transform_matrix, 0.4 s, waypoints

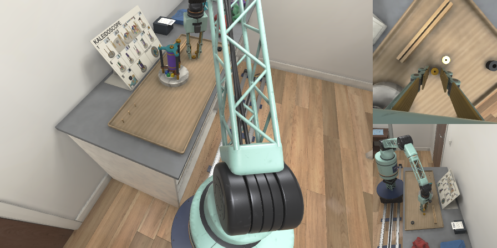R 828 -500 34, 0 0 -100, -42 -91 0, 40. Base. Camera 38 166 718, 46 -35 -82, -61 -79 0
matrix: 0.909 -0.416 -0.004 0.828 -0.416 -0.909 0.000 -0.500 -0.004 0.002 -1.000 0.034; gripper: 0.040
base: 0.000 0.000 0.000

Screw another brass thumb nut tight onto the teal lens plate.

matrix: 0.909 -0.416 0.003 0.828 -0.416 -0.909 -0.005 -0.500 0.005 0.004 -1.000 0.034; gripper: 0.017
